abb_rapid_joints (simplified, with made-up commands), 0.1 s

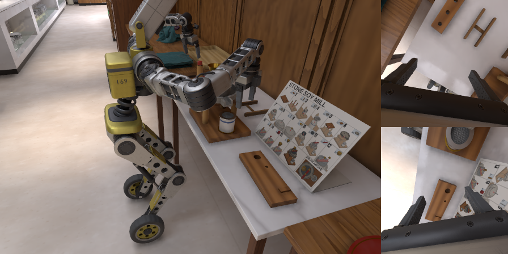R joints 120 75 -99 106 -77 106 -87, 380 -371 252, 0 1 -100, 87 49 0, 83. L joints 135 69 -115 123 -82 92 70, 385 301 252, 24 9 -97, 34 -94 0, 110. Torso joints 317. Base. Camera -108 -1144 697, 27 80 -54, 95 -31 1
T_ROB_R: MoveAbsJ [119.6,74.5,-99.5,105.9,-76.7,105.9,-86.9], v10, fine, tool0;
T_ROB_R: g_MoveTo 83.5;
T_ROB_L: MoveAbsJ [135.4,69.2,-115.3,122.6,-81.8,91.8,70.1], v10, fine, tool0;
T_ROB_L: g_MoveTo 109.7;
Set_torso [317.2];
Set_base [0.0,0.0,0.0];

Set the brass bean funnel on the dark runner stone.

Stop;
